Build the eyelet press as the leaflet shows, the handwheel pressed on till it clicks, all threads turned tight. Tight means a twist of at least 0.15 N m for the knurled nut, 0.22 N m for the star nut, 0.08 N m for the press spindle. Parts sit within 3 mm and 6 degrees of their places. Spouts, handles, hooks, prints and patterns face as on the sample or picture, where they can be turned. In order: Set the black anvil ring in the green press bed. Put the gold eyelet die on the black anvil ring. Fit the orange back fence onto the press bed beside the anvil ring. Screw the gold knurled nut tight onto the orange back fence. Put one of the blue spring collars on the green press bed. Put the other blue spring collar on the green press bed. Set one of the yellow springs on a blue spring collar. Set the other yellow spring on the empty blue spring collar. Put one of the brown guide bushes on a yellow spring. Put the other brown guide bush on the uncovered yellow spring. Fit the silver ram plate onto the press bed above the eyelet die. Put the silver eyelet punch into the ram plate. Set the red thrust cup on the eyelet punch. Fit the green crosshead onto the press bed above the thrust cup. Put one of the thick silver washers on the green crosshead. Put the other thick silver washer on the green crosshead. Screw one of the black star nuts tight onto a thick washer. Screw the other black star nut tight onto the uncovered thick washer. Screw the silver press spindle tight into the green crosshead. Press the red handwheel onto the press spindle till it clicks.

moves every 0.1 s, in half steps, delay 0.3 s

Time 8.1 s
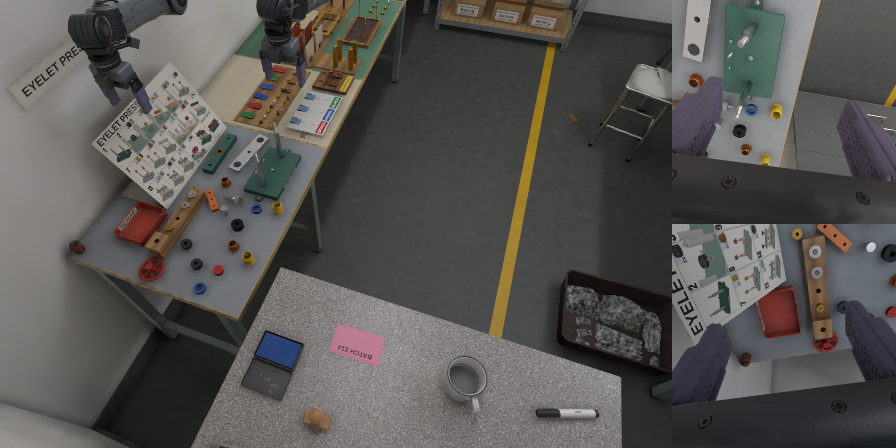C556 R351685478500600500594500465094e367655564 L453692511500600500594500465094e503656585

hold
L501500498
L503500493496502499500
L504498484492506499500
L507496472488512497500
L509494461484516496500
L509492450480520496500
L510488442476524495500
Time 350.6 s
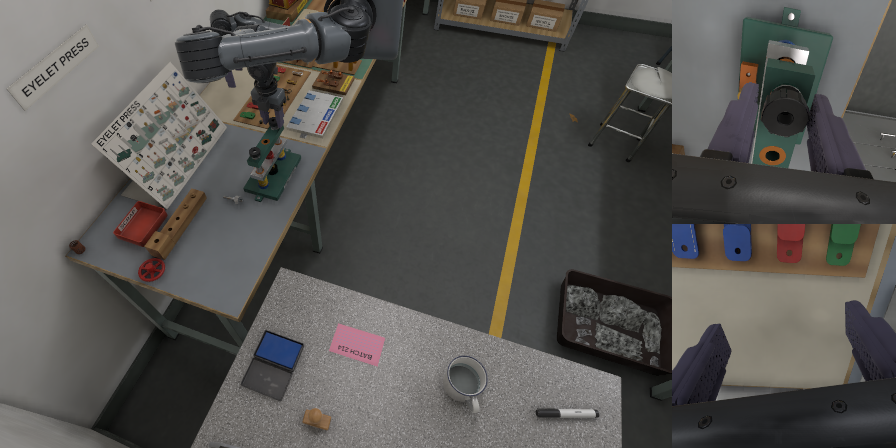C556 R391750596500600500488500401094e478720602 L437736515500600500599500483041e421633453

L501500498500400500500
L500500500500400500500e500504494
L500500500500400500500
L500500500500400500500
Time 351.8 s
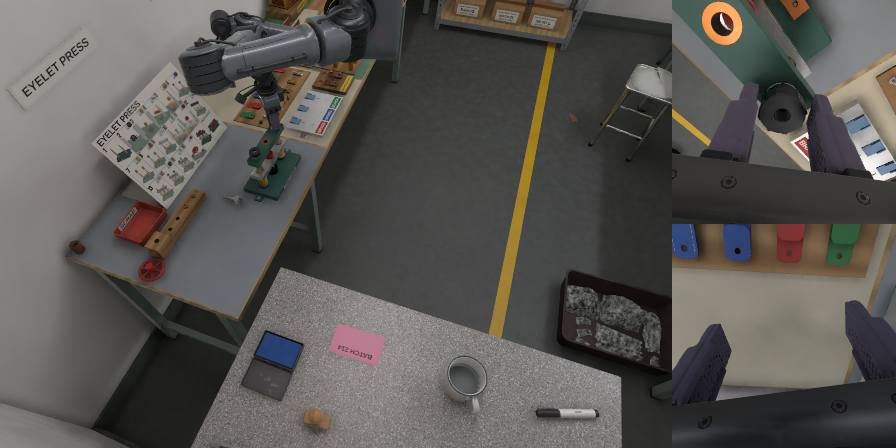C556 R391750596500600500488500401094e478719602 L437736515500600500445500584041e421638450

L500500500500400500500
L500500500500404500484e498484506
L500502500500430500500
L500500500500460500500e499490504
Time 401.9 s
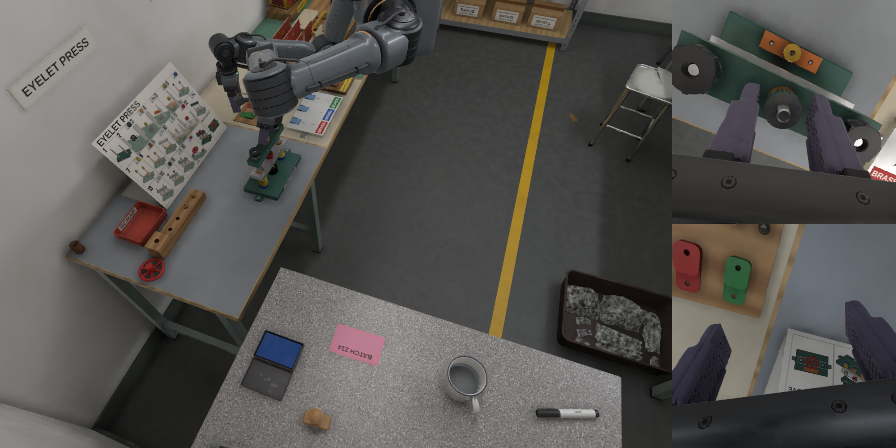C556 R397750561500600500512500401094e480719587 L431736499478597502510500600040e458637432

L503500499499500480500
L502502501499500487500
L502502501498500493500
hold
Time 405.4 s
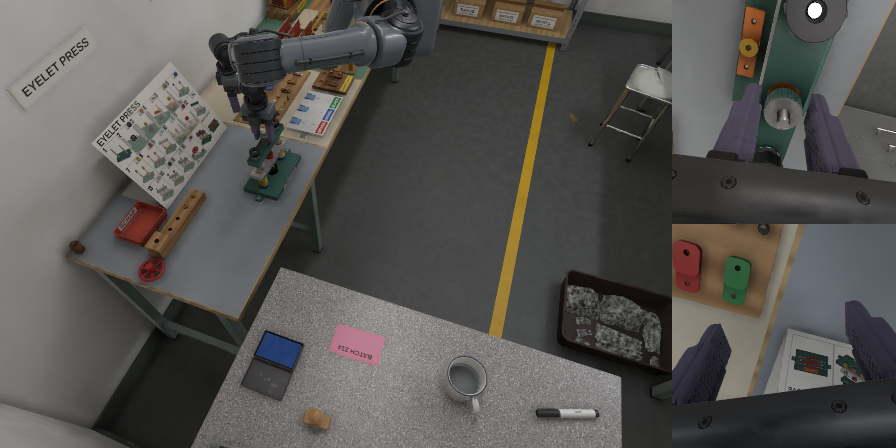C556 R397750561500600500512500401094e480719587 L431737499500600500600500493037e454629440

L500500500500392500500
L500500500500390500500
L500500500500390500500e501516496
L500500500500392500500
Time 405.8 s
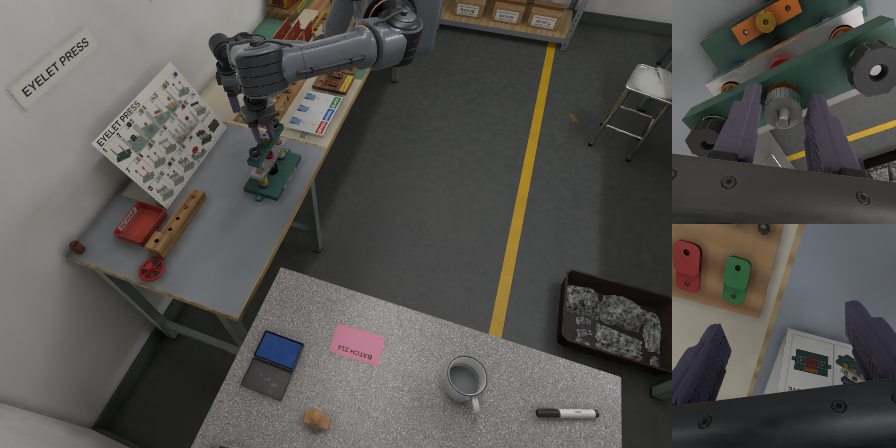C556 R397750561500600500512500401094e480719587 L431737499500600500572500569037e454634438

L499500502500392500500
L500502500500392500500
Re498500499 L500500500500390500500e500502500
L500500500500390500500e499492504
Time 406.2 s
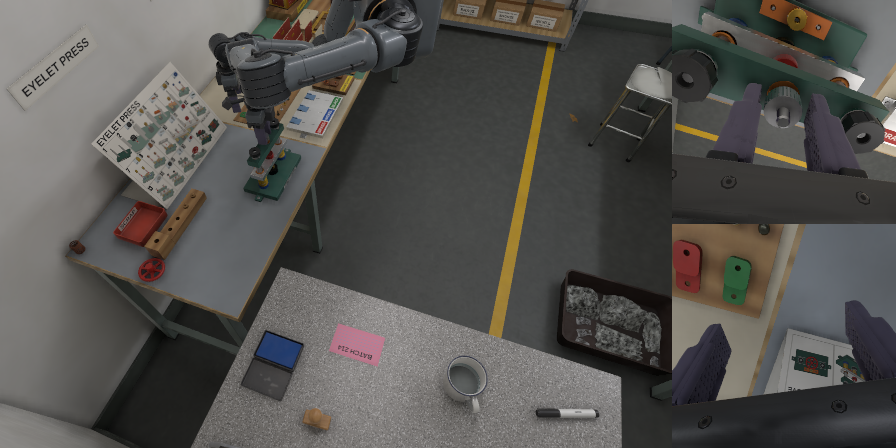C556 R397750561500600500512500401094e480719587 L431737499500600500497500600037e455638436

L498500499500392500500
L500500500500392500500e501506498
L502500501500392500500e499490504
L500500500500392500500
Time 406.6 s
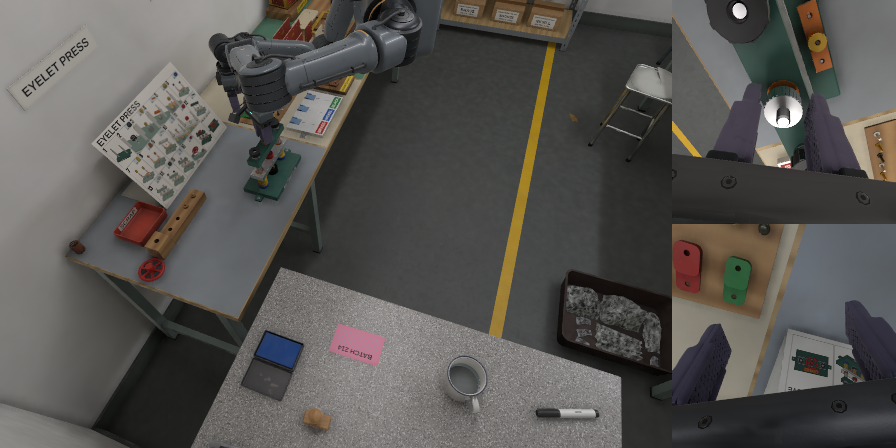C556 R397750561500600500512500401094e480719587 L431737499500600500423500564037e455640436

Re498502499 L500500500501390498500e501504498
L500500500501390498500e499488504
L498500499500390500500
L500500500500396500484
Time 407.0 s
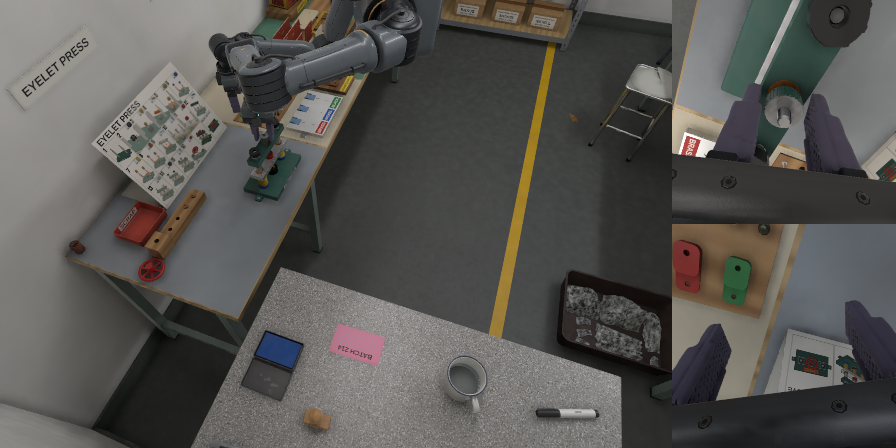C556 R397750561500600500512500401094e480719587 L431737499500600500401500487037e455640436

L502500501500426500500e501510496
L500500500500466500500e498486506
L498500499500528500500e495470513
L500500500500582500500
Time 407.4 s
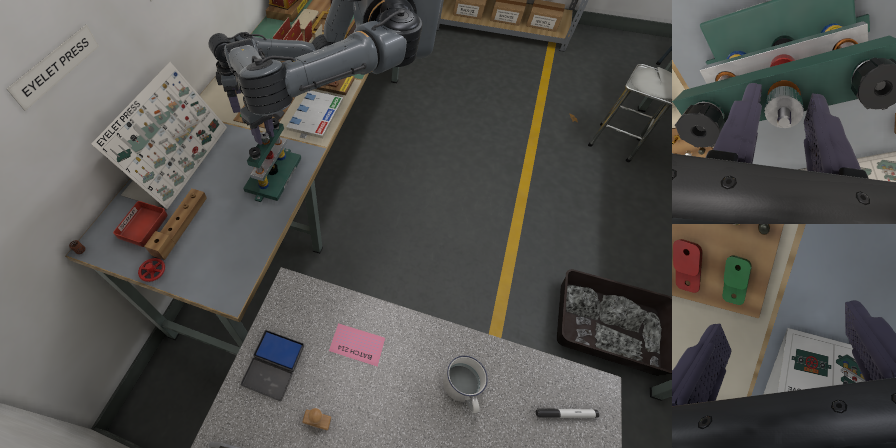C556 R397750561500600500512500401094e480719587 L431737499500600500439500421037e455641435

L502500501500606500500
L502500501500610500500
L500500500500610500500
L500500500500608500490
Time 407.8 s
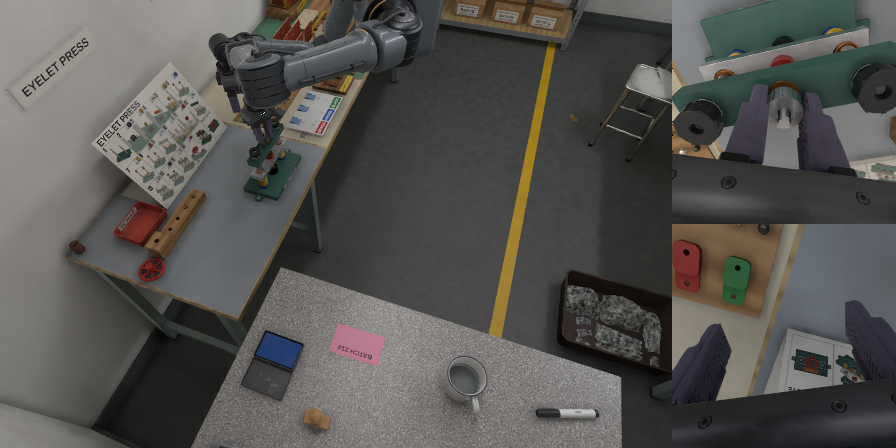C556 R397750561500600500512500401094e480719587 L431737499500600500417500444027e454635437

L500500500500608500500e497478507
L500500500500610500500
L500500500500610500500
L500500500500610500500e499472514
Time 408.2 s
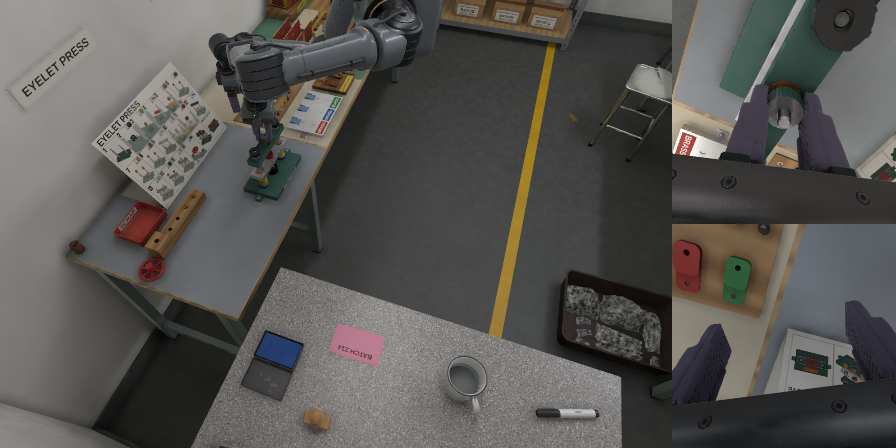C556 R397750561500600500512500401094e480719587 L431737499500600500403500524026e454632439

L499500502500610500500
L499500502500608500500
L499500502500608500500
L499500502500610500500e498472516
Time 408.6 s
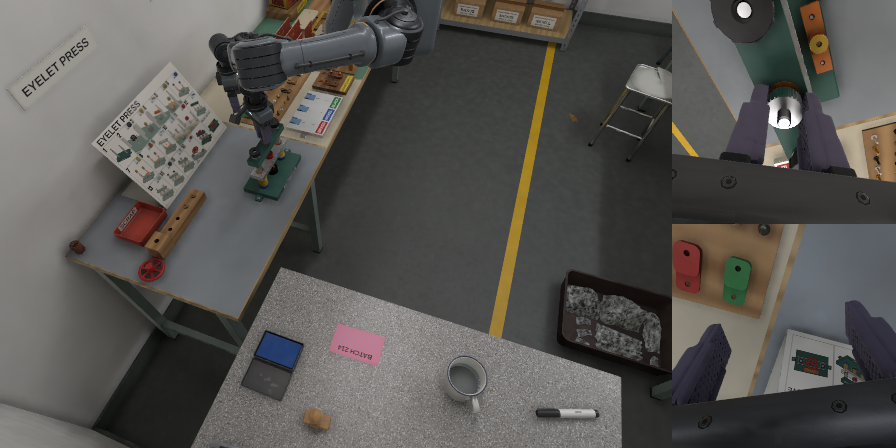C556 R397750561500600500512500401094e480720587 L431737499500600500453500588026e453626442

L499500502500610500500e497482512
L499500502500610500500e500500496
L499500502500608500500
L499500502500608500500e500500500
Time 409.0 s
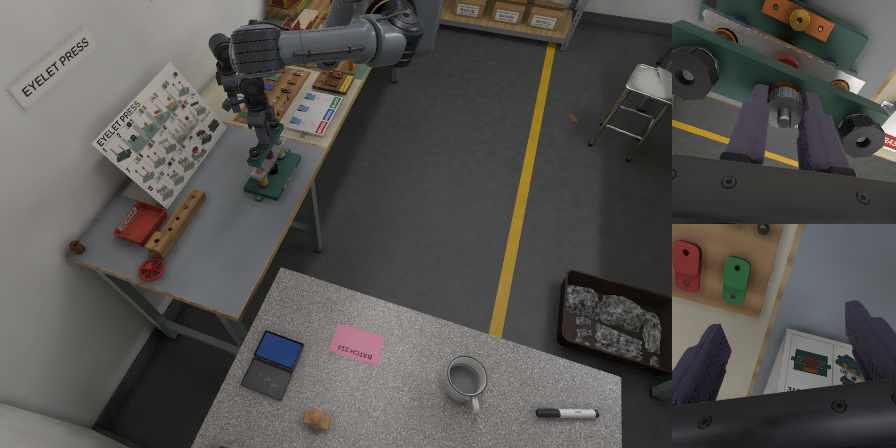C556 R397750561500600500512500401094e480719587 L431737499500600500534500594026e453622444

L499500502500610500500e501506496
L499500502500610500500
L499500502500610500500e500502500
L499500502500608500500
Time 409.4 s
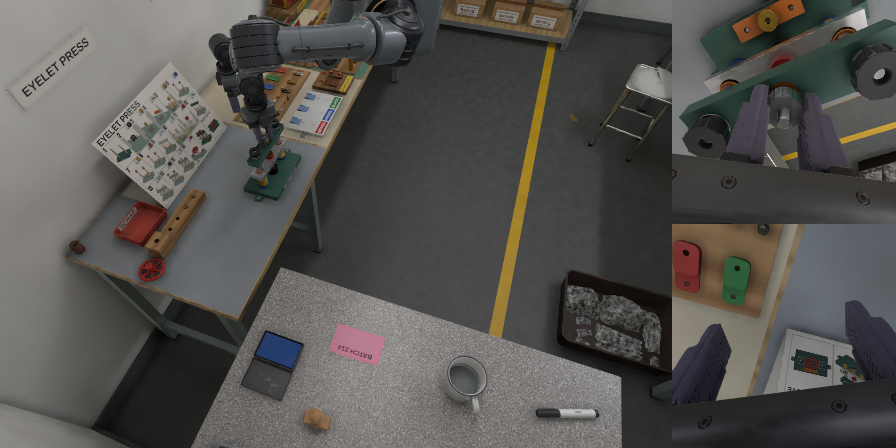C556 R397750561500600500512500401094e480719587 L431737499500600500592500538026e453623444

L501500503500608500500
L501500503500604500510
L501500503500576500500
L501500503500542500500
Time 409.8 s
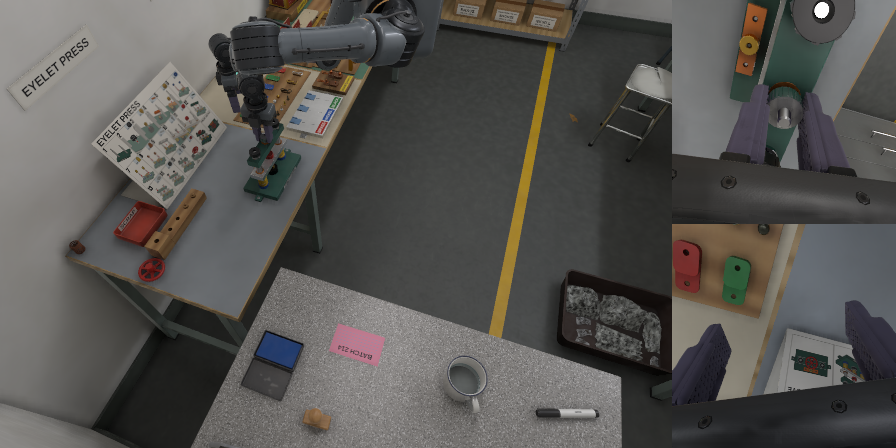C556 R397750561500600500512500401094e480719587 L431737499500600500590500457026e453621445

L501500503500518500500
hold
hold
hold
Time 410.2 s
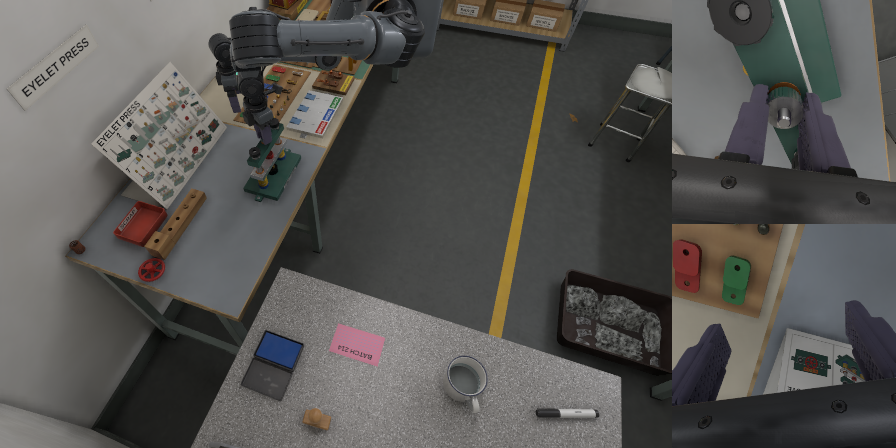C556 R397750561500600500512500401094e480719587 L431737499500600500560500420036e453619447

hold
L500500500500454500500
L500500500500406500500
L501500498500390500500
L500500500500392500500
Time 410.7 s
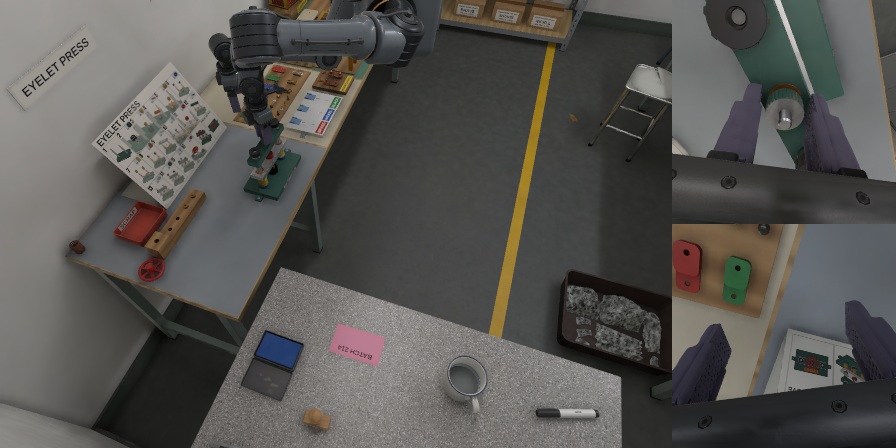C556 R397750561500600500512500401094e480719587 L431737499500600500563500422036e453620446

L498500499500392500500
L498500499500390500500e501522486
L500500500500390500500
L500500500500390500500
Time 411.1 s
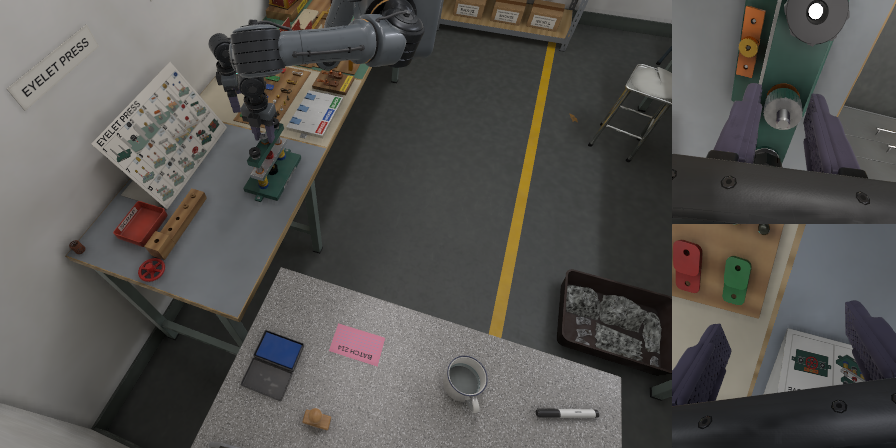C556 R397750561500600500512500401094e480719587 L431737499500600500600500493036e453626442

L502502501500392500500e503520488
L500500500500392500500
L500500500500392500500
L500500500500392500500e502518494
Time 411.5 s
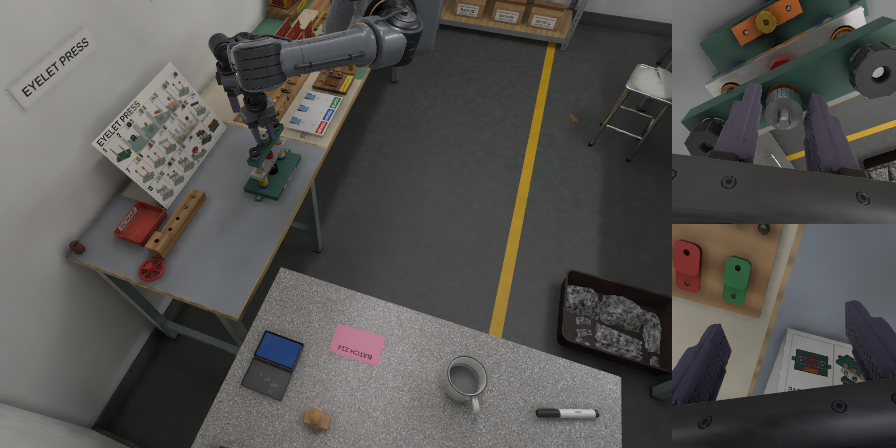C556 R397750561500600500512500401094e480719587 L431737499500600500572500570036e454631439

L500500500500390500500
L500500500500390500500
L500500500500392500500
L500500500500392500500e502514494
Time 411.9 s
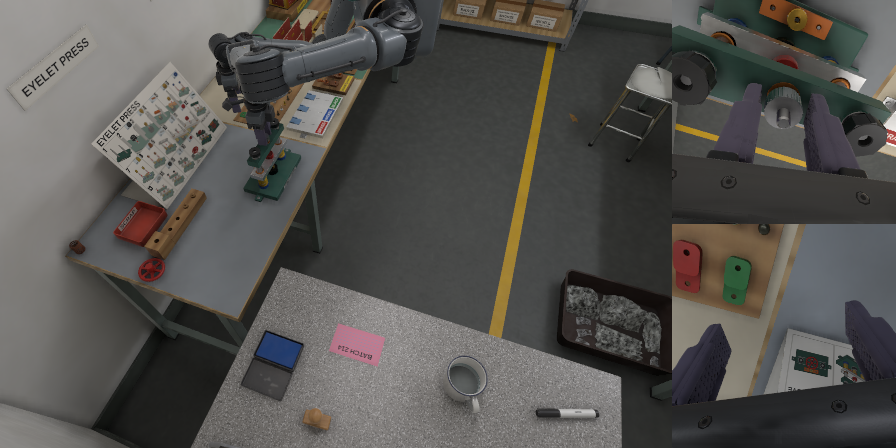C556 R397750561500600500512500401094e480719587 L431737499500600500497500600036e454636437

L500500500500390500500
Re500500500 L500500500500390500500e499504502
Re500504500 L500500500500392500500e499496504
L500500500500392500500
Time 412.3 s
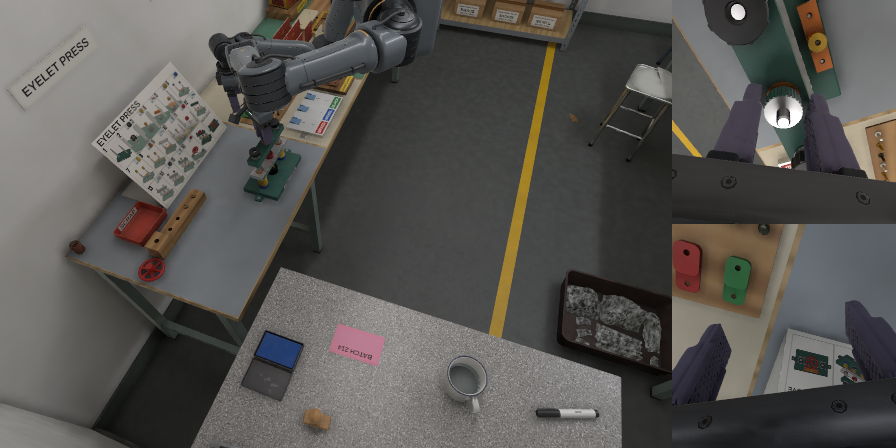C556 R397750561500600500512500401094e480719587 L431737499500600500424500565036e455640436

Re498500499 L500500500501390498500e499500502
Re499500502 L500500500501390498500e499490504
L498498499500392500500
Re500500500 L502500501500396500484e501512498
